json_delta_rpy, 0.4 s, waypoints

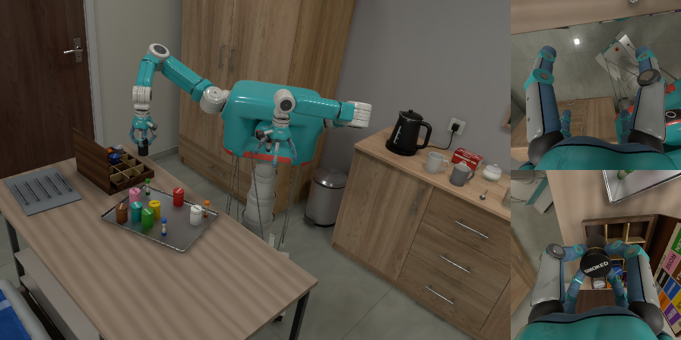R 248 -528 181, 0 0 -100, 10 -99 0, 38, tips 0 -25 122, 25 0 123, 0 26 123, -26 0 123. L 417 31 309, 0 0 -100, 0 -100 0, 126, tips 0 73 123, 73 0 123, 0 -73 123, -73 0 123. Base. Camera 1819 7 1071, -86 -3 -51, -10 99 12

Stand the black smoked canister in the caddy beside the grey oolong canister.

{"right": {"position": {"x": -67.2, "y": -93.6, "z": -16.1}, "rotation": {"roll": 0.1, "pitch": -0.1, "yaw": -1.5}, "grip": 0.18, "thumb": {"thumb_x": 0.0, "thumb_y": 11.9, "thumb_z": -4.8}, "index": {"index_x": -19.2, "index_y": 0.0, "index_z": -8.4}, "middle": {"middle_x": 0.0, "middle_y": -18.7, "middle_z": -8.0}, "ring": {"ring_x": 19.3, "ring_y": 0.0, "ring_z": -8.3}}, "left": {"position": {"x": 0.3, "y": 0.2, "z": 0.0}}, "base": {"forward": 0.2, "left": 0.0, "turn_left": 0.0}}
